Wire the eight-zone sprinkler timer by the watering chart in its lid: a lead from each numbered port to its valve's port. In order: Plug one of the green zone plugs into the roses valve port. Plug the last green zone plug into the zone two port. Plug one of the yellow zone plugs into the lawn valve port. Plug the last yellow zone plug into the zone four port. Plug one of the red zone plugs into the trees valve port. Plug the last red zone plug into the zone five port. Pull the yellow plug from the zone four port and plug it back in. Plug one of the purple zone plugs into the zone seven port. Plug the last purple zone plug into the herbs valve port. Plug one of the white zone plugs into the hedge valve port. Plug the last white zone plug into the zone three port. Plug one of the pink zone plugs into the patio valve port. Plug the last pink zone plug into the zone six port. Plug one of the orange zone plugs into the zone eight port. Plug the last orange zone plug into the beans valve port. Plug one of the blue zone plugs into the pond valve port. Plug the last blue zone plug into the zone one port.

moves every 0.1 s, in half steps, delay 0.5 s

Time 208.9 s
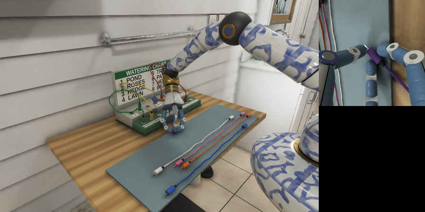C524 R516602422505578438493562578019t500482646i516508646m484508646e560509411

Rt500505500i500501500m501501500
Rt500504500i500501500
Rt500505500
Rt500501499i496499498m504499498
Rt500503498i493497497m507496497
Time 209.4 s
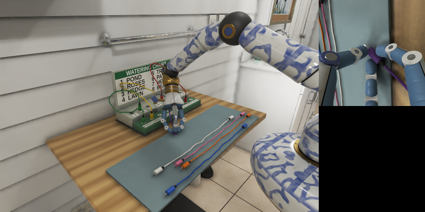C524 R516602423505579438493562578014t500486646i514507647m486507647e560509411

R500484500
R500454500502500501500m507497497
R499436502507506504500i493498498
R496440505513520513500m507499498
R495458509514530520500
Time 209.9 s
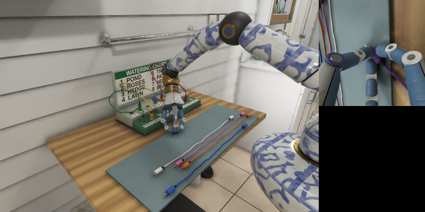C524 R516602422505578438493562578011t500489647i514507646m487507646e560509411

R496474511516534522500i493498497m507500498
R495486513515534524500i494498497m506499497
R494490513512534525500
R494494511510534527500
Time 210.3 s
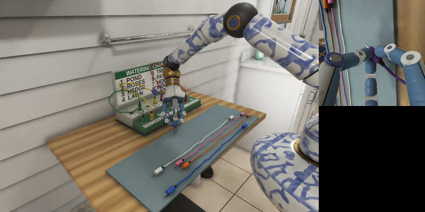C524 R516592423498581442495558581008t500491645i513506646m488505646e564499407

R494496511509534529500
R494498511507534530500
R496500511505534529500
R495502513502532530500e533488509
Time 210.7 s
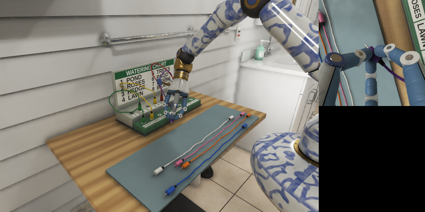C524 R514588425474584453505550586007t500492645i513505647m488505646e571489404

R494504513500530530500t500501499
R489510513501526528500
R486522516500520523500
R489524515499514516500
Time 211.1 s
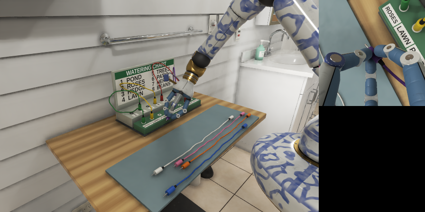C524 R512588428447578467516548586007t500492645i513505646m488505646e580482403

R494514511
hold
hold
hold
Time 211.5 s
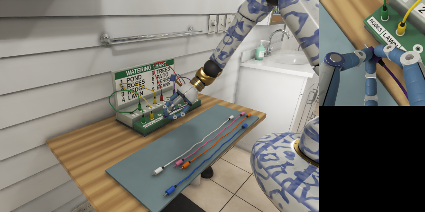C524 R509589431427565480523551583007t500492645i513505646m488505646e586481407

hold
R489512509496496505500
R482524517490492509500
R484524516493492508500i494499497
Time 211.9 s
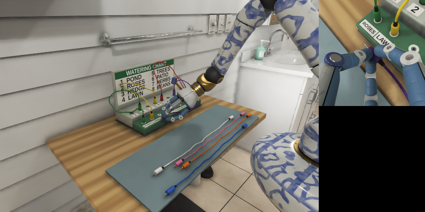C524 R508592433423561483524553581007t500492644i513505646m488505646e586485411

R493512508
R497506501
R497506503
R497504503
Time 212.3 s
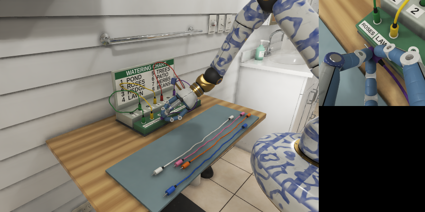C524 R507593434422559480522555581007t500492644i513505646m488505646e585486412

R499502502498500499500i495500498m505500498
R499504504492492506500i498500500m502500500
R498506506485486514500t500499500i500501500m500501500
R497508508482482517500i501501500m499502500
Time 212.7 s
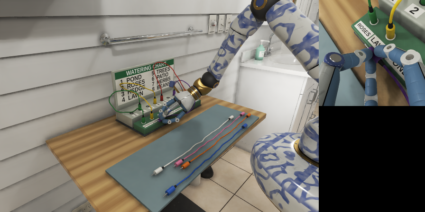C524 R505596436421557477518557580007t500492644i513505646m488505646e583492417

R497508508481482519500t500499500i501502500
R497508508481482519500m500502500
R499508508481484519500
R498506506487490513500
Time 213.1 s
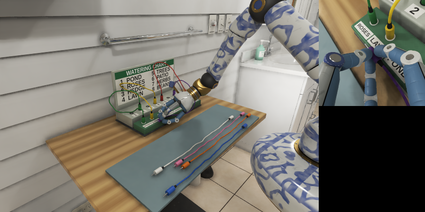C524 R505596436420552470511562578008t500491645i513505646m487503646e583496421

R499504502i499499500
Rt500503498
Rm500501500
Rt500504498
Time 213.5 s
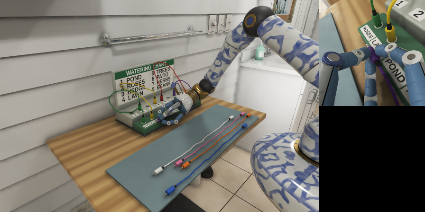C524 R504597437419539456496571570012t500489645i514506646m486505646e584505427

hold
Rt500498501i497500500m503500500
Rt500497501i495499500m505499500
Ri499502500
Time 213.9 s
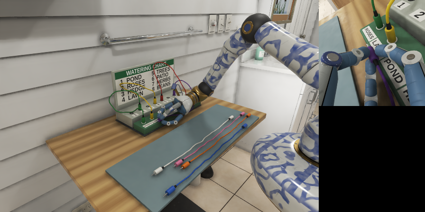C524 R504598437419534452491574567012t500488645i514506646m486506646e584510430

Rt500502500i497500499m502500499
Rt500506497i492497495m507497495
Rt500508497i489495494m509496494
R500498500t500506497i490495495
R506488494
R514474490503498499500
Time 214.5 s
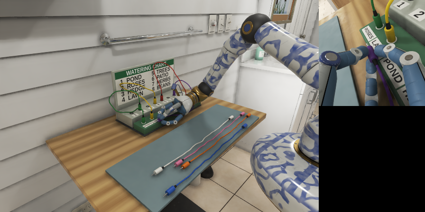C524 R504598437419534452491574567013t500485646i513506647m488506647e584510430

R520456490513496498500
R525440496527496496500
R527430503538494494500
R527426507546490490500
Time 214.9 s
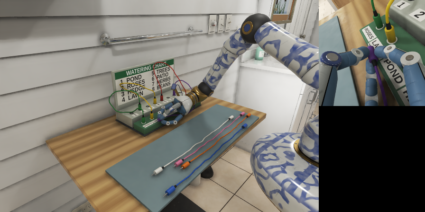C524 R504598437419534452491574567010t500487646i512507646m488506646e584510430

R526426511548488489500
R526424511548486489500t500507497i490494495m509496496
R526426511549484487500t500508496i488493493m511495494
R524426510547484486500t500509495i487493492m512494493
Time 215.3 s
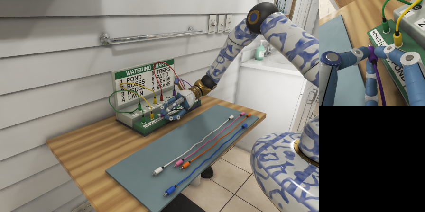C524 R508590436420539454491567574010t500487646i512506646m489506645e587500425

R524426510545482486500t500509496
R523426512546480484500
R519430517546480484500t500508497i489493494m511495495
R516434522544480481500t500509496i487493493m513494494
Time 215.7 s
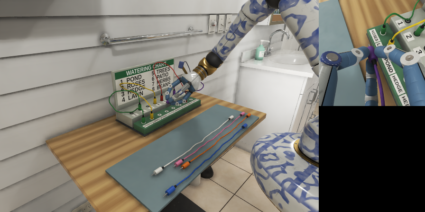C524 R514575438427558465488539591010t500487646i512506646m489506646e591482410

R509438529543478481500t500507496i489494494m511495494
R504442533541478478500t500506497i490494495m509496495
R497448539539476478500t500507496i489494494m511495494
R492452548539476478500t500506497i490495495m509496495
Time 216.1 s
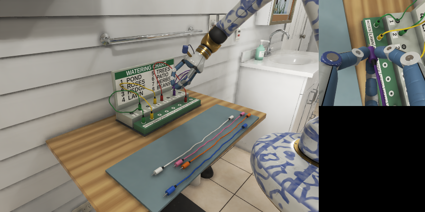C524 R519560441437575479479509597009t500488646i511506646m489505645e596471395

R486462554538476475500t500507496i489494493m510495494
R482472559538476475500t500508496i487493493m512494494
R480502559534476474500t500509495i487493492m512494493
R482534553531480477500t500509496i487493493
